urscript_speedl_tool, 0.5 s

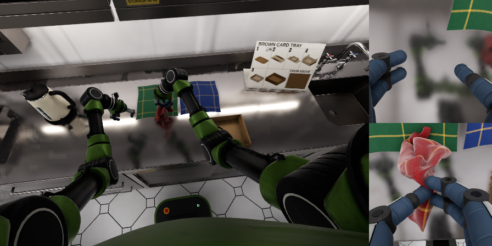R -105 756 525, -1 100 8, 99 0 15, 0, tips 0 -7 144, 12 3 146, -12 4 145. L -335 806 485, -1 99 14, 99 -1 14, 58, tips 0 38 145, 12 -37 147, -12 -37 146. Base. Camera 928, 0 88 48, 100 0 0

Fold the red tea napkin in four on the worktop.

speedl(in_tool([-0.110, -0.010, 0.070, 0.00, -0.03, 0.00]), a=5) # right
rq_move(255) # right
set_thumb([0.000, 0.000, 0.000]) # right
set_index([0.000, 0.000, 0.000]) # right
set_middle([0.000, 0.000, 0.000]) # right
speedl(in_tool([0.000, 0.000, 0.000, 0.00, 0.00, 0.00]), a=5) # left
rq_move(137) # left
set_thumb([0.000, 0.000, 0.000]) # left
set_index([0.000, 0.000, 0.000]) # left
set_middle([0.000, 0.000, 0.000]) # left
set_base([0.000, 0.000, 0.000])
